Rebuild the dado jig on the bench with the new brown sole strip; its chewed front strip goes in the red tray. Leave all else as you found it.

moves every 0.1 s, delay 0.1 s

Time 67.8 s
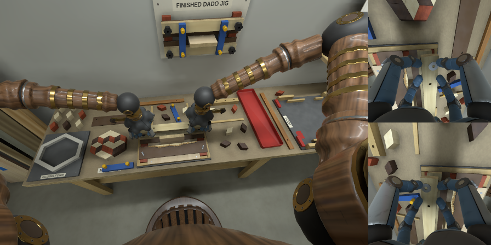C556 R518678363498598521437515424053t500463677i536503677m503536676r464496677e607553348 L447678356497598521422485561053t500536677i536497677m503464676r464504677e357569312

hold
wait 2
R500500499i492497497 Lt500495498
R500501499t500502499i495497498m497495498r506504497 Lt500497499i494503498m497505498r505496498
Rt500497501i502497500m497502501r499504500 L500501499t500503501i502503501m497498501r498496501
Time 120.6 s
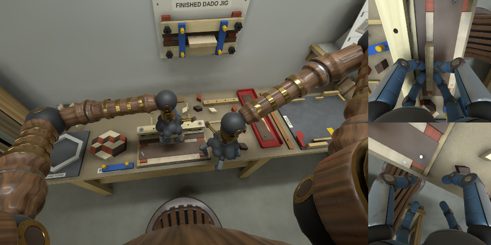C557 R541681319500600499598500481091t500444679i555500679m500555679r445500679e624551337 L483679344500600500578500437029t500524678i524499678m502476678r476502678e382610321

R504484516500501500500i495500500m500495500r504500500 L498477499500502500500t500503500i503501500m499497500r497499500e499486506
R503478527500510500500t500504501r503500501 L493473501500515500500t500506500i506501500m499493500r493499500e494477507
R498477535500521500500t500502499i495500499m500495499r504500499 L488476503500528500500t500512501i512501501m499487500r488499501e489473505
R490485534500532500500t500501500i499500500m500499500r501500500 L484486504500537500500t500516501i517501501m499483500r483499501e486475501
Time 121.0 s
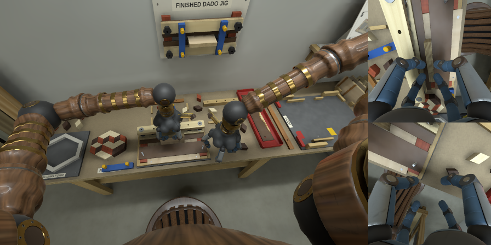C557 R543674328500600499596500471081t500450679i550500679m500550679r449500679e625542335 L482670345500600500567500426038t500529678i529499678m501472678r472501678e381604323

R482494530500540500500r501500500 L482496505500542500500t500518501i520500501m499481501r481499501e486479498
R478499526501543499500 L481501504500543500500i514500500e485481496
R479499525501543499500 L481502505500543500500i508500500e486481496
R479499524501543500500m500501500 L481501504500544500500e487483495
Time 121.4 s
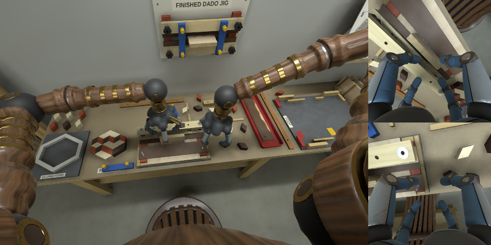C557 R535671341500600499562499422079t500450679i549500678m500549679r450500679e624544336 L474668347500600500510500401076t500548679i548500678m500453679r453500679e374594322

R479500524500543500500 L482501504500544500500m500498500e489482496
R479500524501543499500 L482501504500543500500r499500500e490482496
R479500524501543499500 L482501505500543500500e489483495
R479500525501543500500 L482501505500543500500e490484495
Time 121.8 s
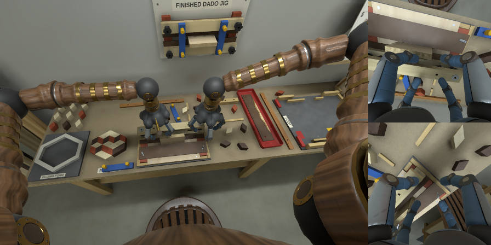C557 R527671353500600499500499400080t500450679i549500679m500550679r450500679e619552341 L466669350500600500446500416080t500549679i550500678m500450679r451500679e368586320

R481499523501540500500 L482501504500543500500e491485495
R484499518501533500500 L482501504500543500500e491484495
R487499514501527500500 L482501504500544500500
R492499508500517500500 L482500505501544501500
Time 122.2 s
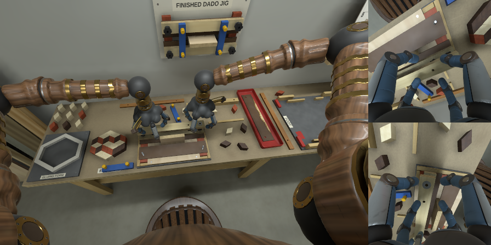C557 R519671363500600499447499415080t500450679i549500679m500550679r450500679e613557345 L459670352500600500406500467080t500549679i550500678m500450679r450500679e363579317

R497500503500507500500 L482501504501543500500
R499500500 L483501504500543500500e493485495
L483501504500543500500e496484497
L485500504500538501500
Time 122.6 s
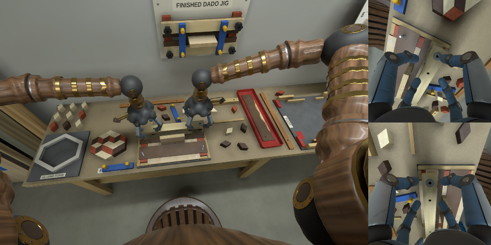C557 R518671364500600499438499422080t500450679i549500679m500550679r450500679e612559346 L451671355501600500405501532080t500549679i550500678m500450679r450500679e360573314

L489501502500527500500
L494500501500515500500
R500499499
L500499499501501500500
